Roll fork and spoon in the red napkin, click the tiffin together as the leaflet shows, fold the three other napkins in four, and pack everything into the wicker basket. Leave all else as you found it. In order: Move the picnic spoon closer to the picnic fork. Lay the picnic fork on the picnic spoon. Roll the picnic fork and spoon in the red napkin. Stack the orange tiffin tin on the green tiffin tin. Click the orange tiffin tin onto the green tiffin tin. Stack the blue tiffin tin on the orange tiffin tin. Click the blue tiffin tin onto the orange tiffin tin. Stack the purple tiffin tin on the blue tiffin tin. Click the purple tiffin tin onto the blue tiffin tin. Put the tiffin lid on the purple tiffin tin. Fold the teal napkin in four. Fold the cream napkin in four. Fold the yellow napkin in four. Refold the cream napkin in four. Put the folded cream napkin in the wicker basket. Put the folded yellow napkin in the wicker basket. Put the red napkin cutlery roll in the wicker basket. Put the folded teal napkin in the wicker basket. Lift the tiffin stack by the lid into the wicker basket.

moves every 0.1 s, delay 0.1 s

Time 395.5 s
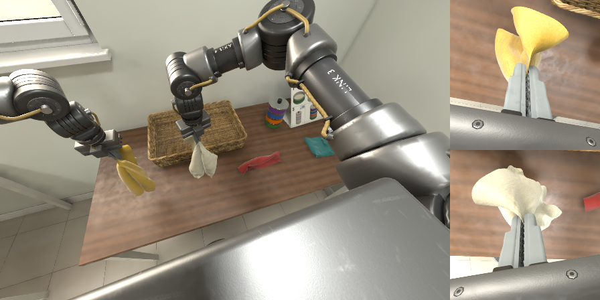C554 R472623352496599513585496553002e530530344 L399623331496599513596500529002e366535278

hold
hold
hold
hold
hold
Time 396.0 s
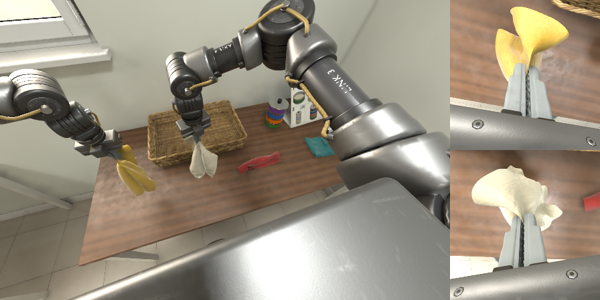C554 R472623352496599513585496553002e530530344 L399623331496599513596500529002e366535278

hold
hold
R499508501 L499508500
R499517501 L499517500
R499526502 L498526499
R499530502 L497530499
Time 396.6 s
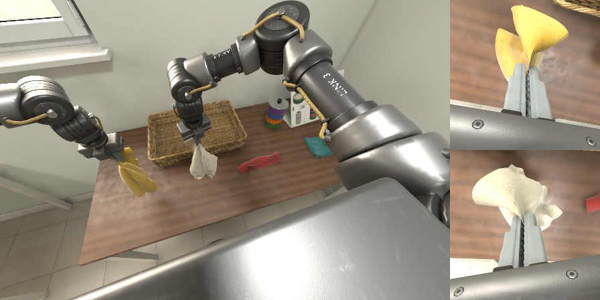C554 R471628352496599513585496553002e529533345 L399628331496599513596501529002e366537279

R500533499 L497532496
R501532496 L499531494500502499500e498517500
R503531491499499500500e500526502 L501531490499503500500
R504529487e502530502 L504529487499503500500
R506528484499499500500e501527502 L506528484499503500500
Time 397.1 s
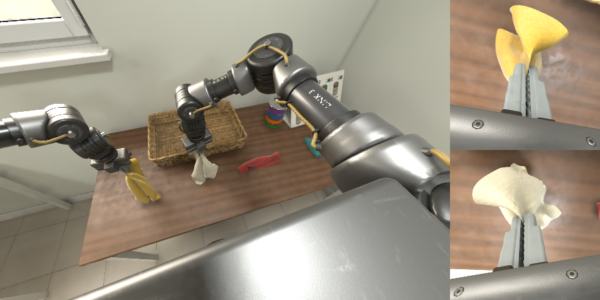C554 R472646350497599512584496554002e527546346 L398645328496599512597501526002e366547279

R505526483499499500500 L506526483499503500500
R506527480498499499500 L507527481498503500500
R506525480499499499500 L507525481499503500500
R506524479499499500500e503526498 L507525479499503500500e499515498
R507524478499498500500e504529498 L507524478499503499500e499513496
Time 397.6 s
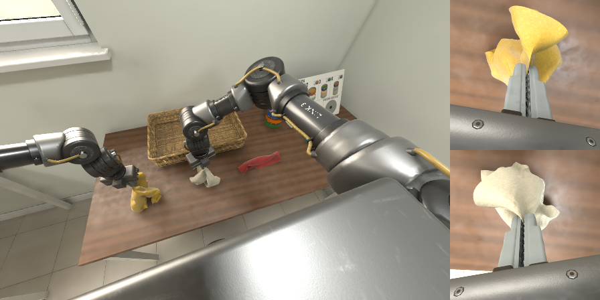C554 R475660340497599510583497555002e527558346 L402660318497599510598501520002e365557278

R508523478 L508522478499503499500
R508522477499499500500 L508522476499503500500
R507521475498499499500 L507521475499503500500
R507520474 L507520475499502500500
R508519474499499500500 L508519473498502500500
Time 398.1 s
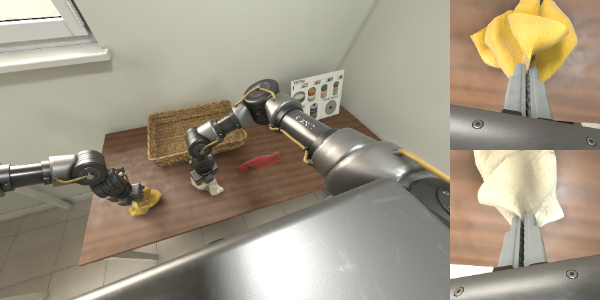C554 R478672327498600508582497557002e528572344 L406672305498600508599501515002e364566275

R509518474499499500500 L508518473498503500500
R509517473499499500500 L509517474499503500500
R509516472499499500500 L509516473500503500500
R508515473499498499500e501524491 L508515472499504500500e497521486
R508515472 L508515471499504499500e497521485
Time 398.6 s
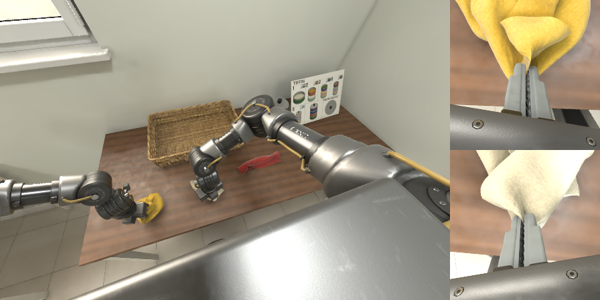C554 R483682313498600506581498559002e528582340 L410682291498600506600502509002e363575272

R509514471 L509514471499503499500
R509513471500499500500 L509513471499503500500
R508510477499498500500e503521490 L508509477
R506506484e508522491 L505506484500502500500
R503503492e506514494 L503503492
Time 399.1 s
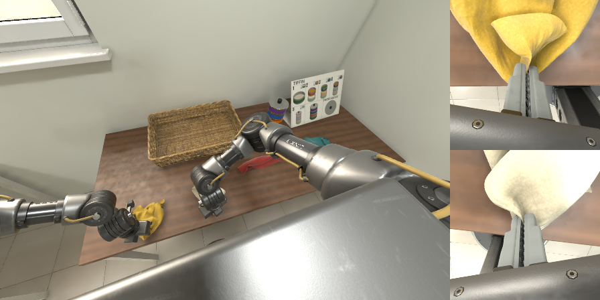C554 R487688299499600505579498561002e528594335 L414688277498600505600501504002e363584266

R501501498
L500500500
hold
hold
R500499500500500500538 L500499499500500500538
R500498500e501503499 L500498500
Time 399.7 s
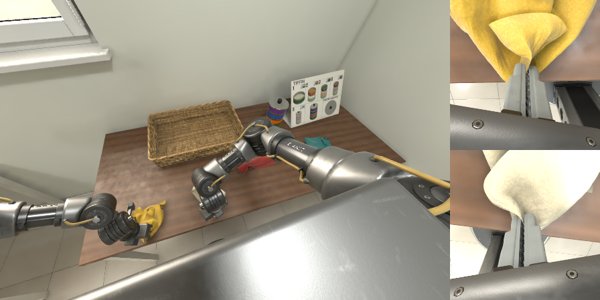C554 R488689298499600505579498561002e529598334 L415689275499600505600501503002e363585265

R500497499e503504499 L500497500
R500495500e504504499 L500495501
R500484505500498500500e508503501 L500484504500503500500
R502474509500495500500e510499504 L501474508500506501500
R505472513500493500500e506483512 L501471512500508500500
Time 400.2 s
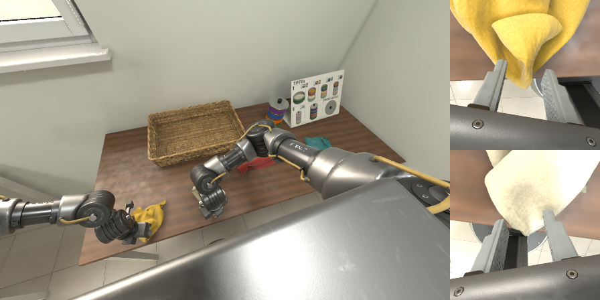C554 R488684299498600505578498563040e532599334 L415684277499600505600501500040e362583266

R507476515500491500500e502468518 L502476514500510500500
R507480516500489501500e505464519 L503482515500511499500
R508484516500488502500e510468517 L504485515500512498500
R511487516499488502500e516472515 L504487516500513498500
R512489517499487502500e521478513 L505489516501513498500
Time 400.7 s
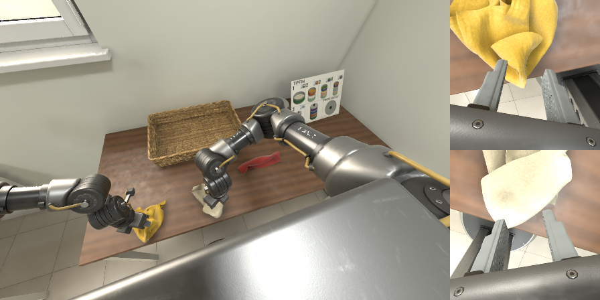C554 R492672307495600504564500577040e536585342 L416672284502600505598499480040e362573271

R514490519499487502500 L507490517501512498500
R515491520499488502500 L507490518501512498500
R516491521499488502500 L507491520501512498500
R518492521499487502500 L508493519500512498500
R519493522499487502500 L509493520500512498500
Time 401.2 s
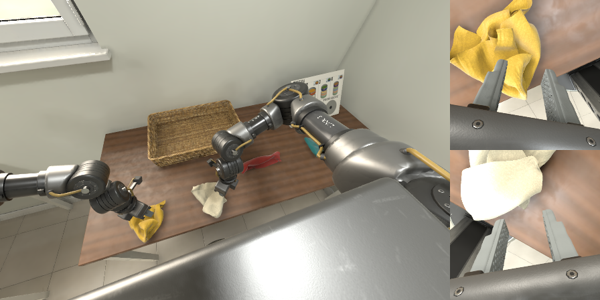C554 R500667317491600501544503590040e551576348 L419667294507600506591496458040e363568274

R521494523500488502500 L510494521501513498500
R522496524500488502500 L510496521501513498500
R524497524499487502500 L511496522501512498500e512493514
R525498524499488502500 L512497524501512498500
R523498522500490502500 L511498522500511498500
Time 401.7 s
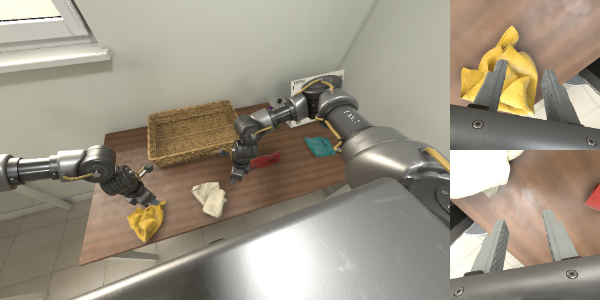C554 R512665330488599497522506597040e571571349 L425665306512599505578494438040e368565280

R514499514500494501500 L507499513500507499500
R505500505 L502500505
hold
L499500499
hold
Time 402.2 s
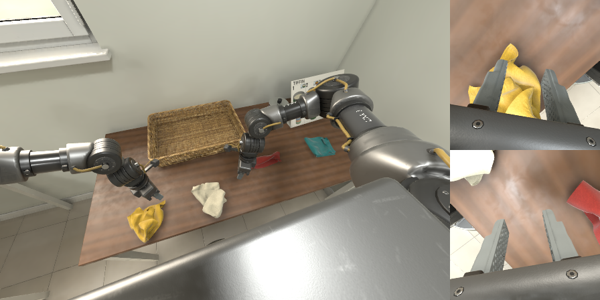C554 R517664335486599496514506599040e580569347 L428665311513599504572493431040e372564284

hold
L509502506500504501496
L517506512500508502500
L523510517500511503500
L528512520501514504500
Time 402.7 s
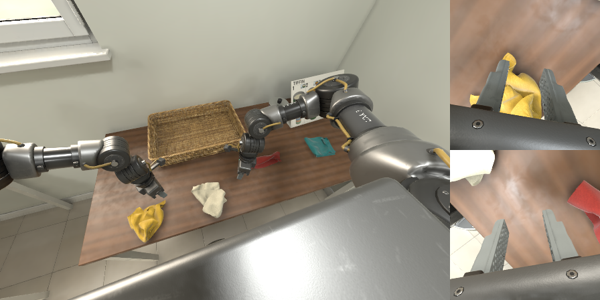C554 R517664335487599496514506599040e580569347 L432666314512599503567494426036e376565288

L530515521501515504500
L530517521500515504500
L529519520500515504500e547510522
L529521520500514504500e549511519
L529524520499512503500e548515514
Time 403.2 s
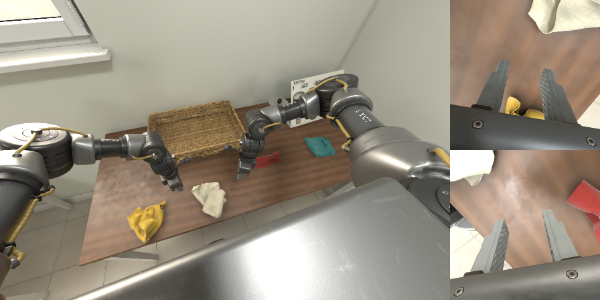C554 R517665335487599496514506599040e580569347 L448676325505600501544498410036e398571300

L527526518498511503500e548518510
L521522514499508502500e541515507
R500499500 L515516509499506501500e529511503
L507508505
hold
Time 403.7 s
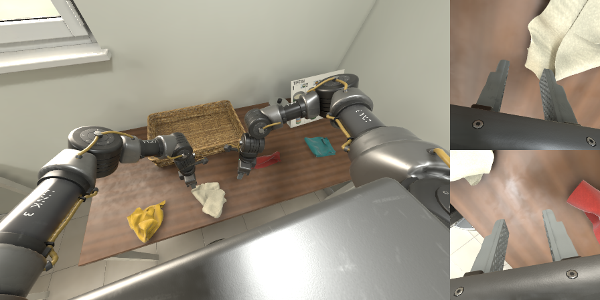C554 R516664335486599496514506599040e580569347 L460687333501600497529497404036e420578305

hold
hold
R489501500500497499496 L495495499
R477501499501494499500 L490491497501500499500
R465502499502492498500 L484487495
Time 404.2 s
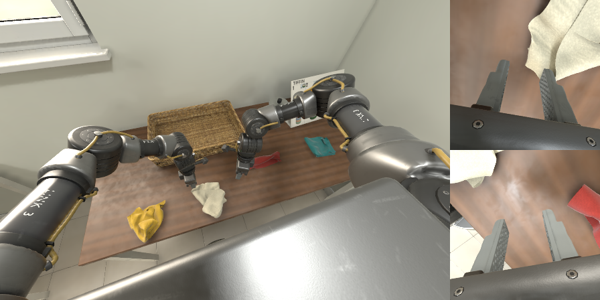C554 R513664335487599496511506599040e577569348 L458685332501600497529497404036e420578305

R457503499502491498500 L479485494500500498500
R455504498502491498500 L477485493500500498500
R456505498502490498500 L477487492501500498500
R457506498502490497500 L477489492501500498500
R457507498502490497500 L476492492500500498500
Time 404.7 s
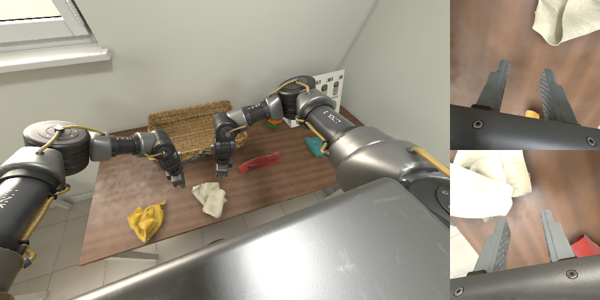C554 R491667334492600497494502600036e553571349 L447678329504600499529498404036e406572303

R457509498501491498500 L475495492500500497500
R457511498500491497500e449503485 L474497492501500497500e472493488
R459514497500491496500e448503481 L475498491501500497500
R461517497501491497500 L475498491501500497500
R468525496501493498500 L475499491501500497500
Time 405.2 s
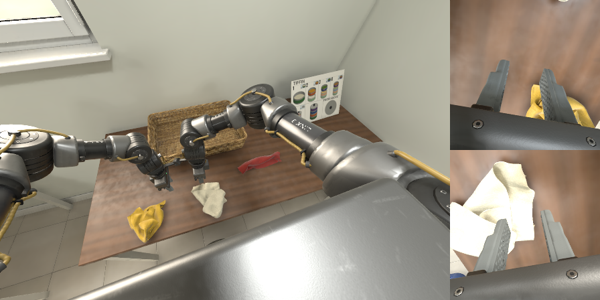C554 R468673333499600497477503597036e525574342 L434676325510600500529498404036e390568297

R475531497500495499500 L475499492501500497500
R485530498 L480499493500500498500
R493524499501500500500 L486499495500500498500
R499513500501500500500 L494500498
L499500499
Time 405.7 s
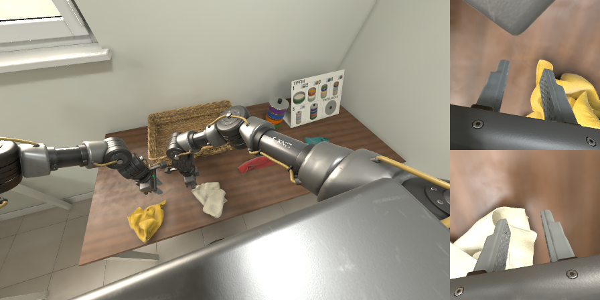C554 R459687332501600497471503596036e509583330 L423676321514599502529497404036e378567289

hold
hold
R499508500
R498516499
R498519498
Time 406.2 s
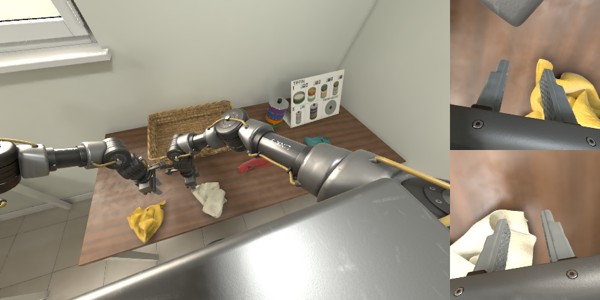C554 R458690332501600497471503596036e508585329 L423676321514599501528497404036e378567288

R499517499
R499511499
hold
hold
hold
hold
